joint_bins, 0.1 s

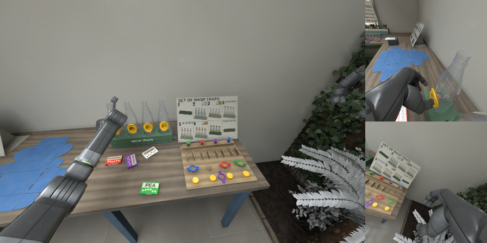R joints 126 79 -79 102 89 -100 26, 378 -441 481, 0 0 -100, 100 -8 0, 52, tips 15 13 124, 24 80 125, 7 80 125, -10 40 66, -21 39 59. L joints 51 26 -29 70 -9 -89 120, 660 412 184, 63 9 -77, 15 -99 0, 22, tips 15 -21 124, 15 -73 125, 7 -43 74, -10 -40 66, -21 -39 60. Torso joints 357. Base. Head 0 36. Camera 82 -1 645, 81 0 -59, 0 -100 0

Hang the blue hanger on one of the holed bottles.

128 128 128 128 128 128 128 137 128 128 128 128 128 128 128 128 128 128 128 128 128 128 128 129 128 128 128 129 127 128 58 128 128 128 128 128 128 128 128 128 128 128 128 128 128 128 128 128 128 128 128 128
